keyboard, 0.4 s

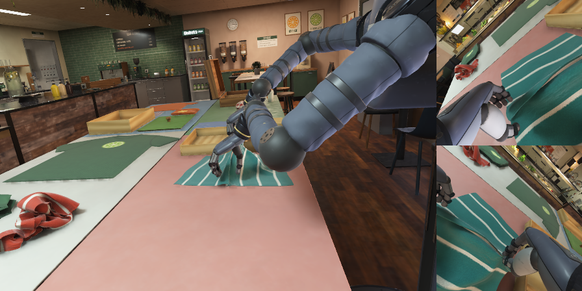R 48 316 1127, 0 100 0, -99 0 16, 0, tips 15 39 123, 21 51 126, 7 52 125, -12 47 122, -28 49 109. L -2 360 914, 1 100 0, 98 -1 -18, 47, tips 14 -15 124, 22 -77 126, 4 -77 126, -12 -77 122, -28 -79 109. Base. Camera 1203, -3 28 96, 100 10 0

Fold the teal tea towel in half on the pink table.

L> f7 w1 x1 index -1 0 0 middle 0 0 -1
